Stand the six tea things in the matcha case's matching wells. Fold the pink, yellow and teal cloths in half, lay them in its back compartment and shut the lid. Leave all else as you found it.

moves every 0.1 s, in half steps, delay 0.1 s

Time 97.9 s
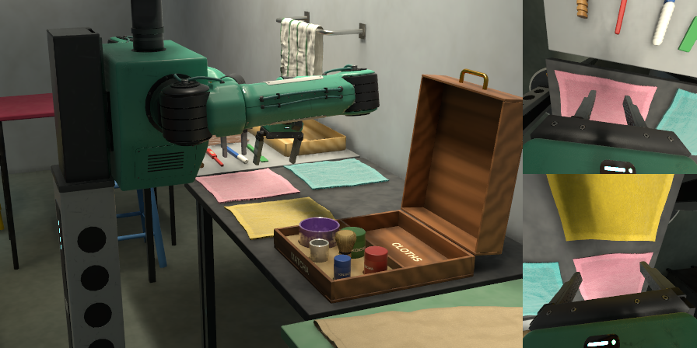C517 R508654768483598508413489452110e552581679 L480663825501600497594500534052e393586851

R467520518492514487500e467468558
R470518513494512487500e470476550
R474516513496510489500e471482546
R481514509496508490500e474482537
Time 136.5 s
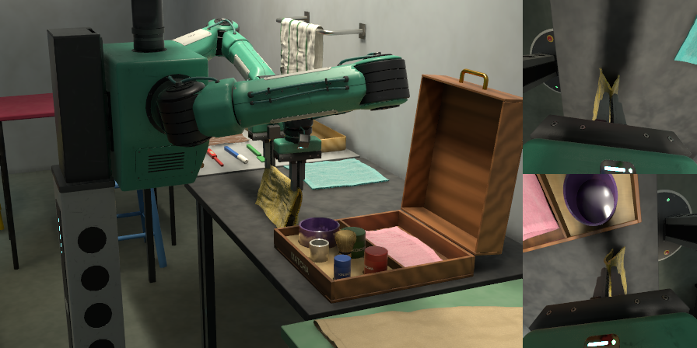C517 R523647703499600502404500471006e558564620 L507648754501600497595500530004e471570839

R522436500 L518436501501498496500
R539448501501498496500 L535446502
R552462505501498496500 L549458504501500496500
R562476506501498496500 L562472504503498495500
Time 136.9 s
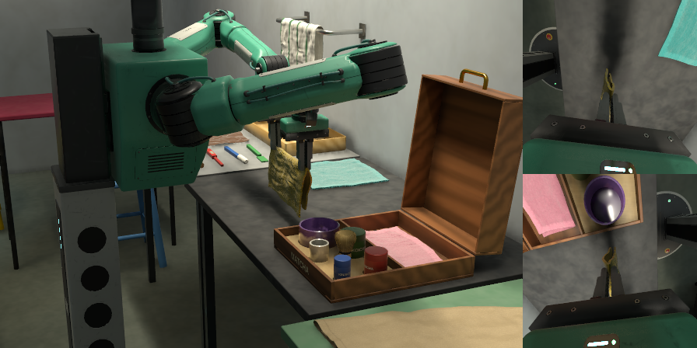C517 R531636704502600504405503470006e556559615 L514636755503600497595498530004e471564837

R566486505501498496500e495498485 L566484505503498495500e524488484
R570492504503498493500e496498489 L568490505503498493500
R570494506503498493500 L566492505503498491500
R568494505501498494500 L565492503503498491500
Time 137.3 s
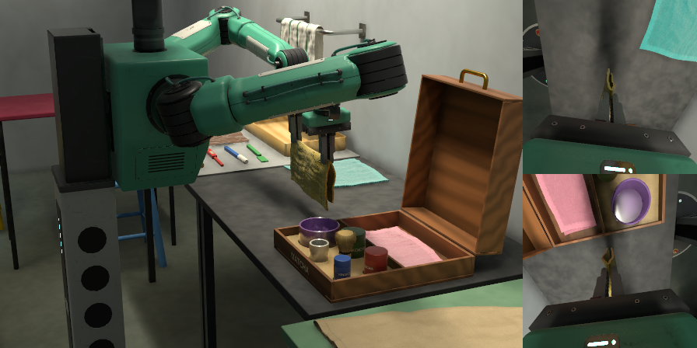C517 R546634705505600505405506469006e555559612 L529633756507600499595494532004e476562834

R567492503501498494500 L567492499503498493500
R568492494503498493500 L567494490503498493500
R566494483503498493500 L563494479503498491500
R560496469503498493500 L555494464503498491500
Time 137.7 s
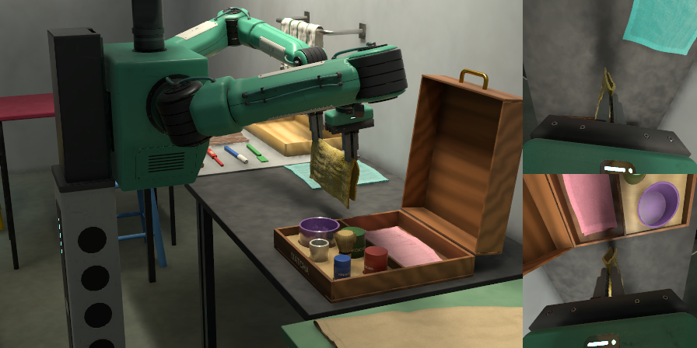C517 R561633704509599506406510467006e555561609 L543633754511599501594489533004e483562828

R551498457503498493500 L547496453503498491500
R542498446503500493500e483506450 L539498445e546494451
R535500441501500494500e481506446 L532500440501500494500
R528498440501500494500e479508447 L528500438501500494500
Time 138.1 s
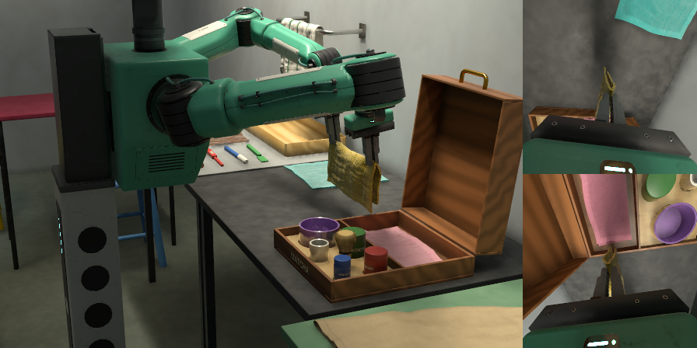C517 R571633693513599508407515467006e551562598 L553632743515599503593485533004e493561818

R528500438e476512445 L526500439
R530498438501500496500e475512448 L528498440501500496500
R530500438501500496500e475516449 L528500440501500494500
R528498438501500496500e473514452 L528500440501500494500
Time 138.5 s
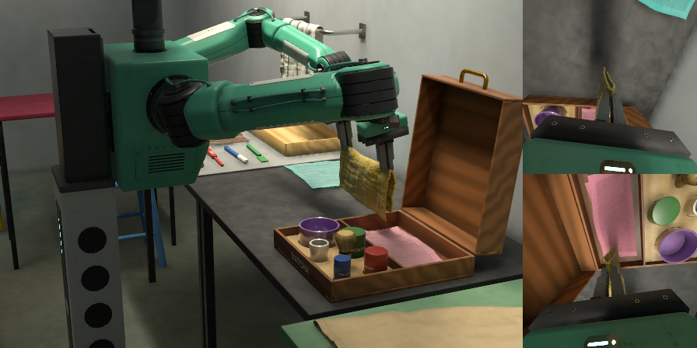C517 R577633680515598509407518467006e545565586 L559633730518598503593482533004e502561806

R528500438501500496500e472512452 L526500441501500494500
R528498440501500494500 L526498441
R528498440 L526498441501500496500
R528500440499500496500 L526500441501500496500
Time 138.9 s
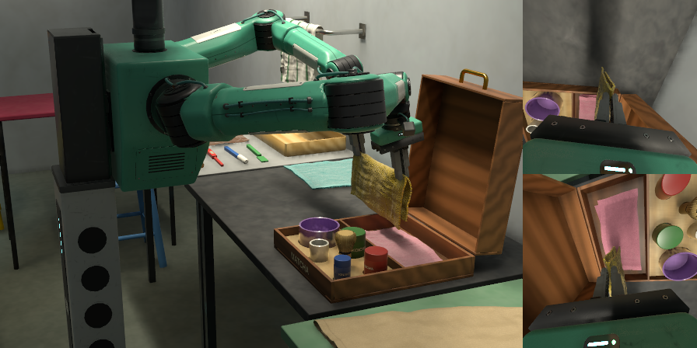C517 R584633667518598510408521467006e539568576 L566633717520598504592479533004e508562794

R528500440501500496500 L528500440501500494500
R531500442 L533500442
R535502443500500498500 L535500445501500496500
R542504448499500496500 L540504451501500496500
